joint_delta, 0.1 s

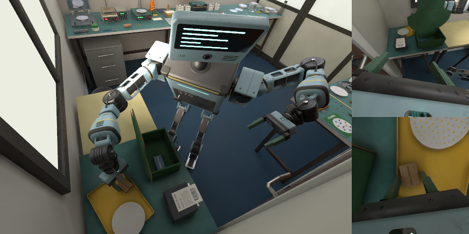R joints 106 19 -68 57 -98 82 -48, 673 -121 27, 6 32 -95, 99 -16 1, 53. L joints 91 134 -53 139 -14 41 -83, 333 347 286, 60 -64 -48, -80 -54 -28, 110. Torso joints 336. Base. Camera 852 148 828, -62 -20 -75, -40 91 9

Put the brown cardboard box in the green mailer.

R501495500488499497493500 B500500500
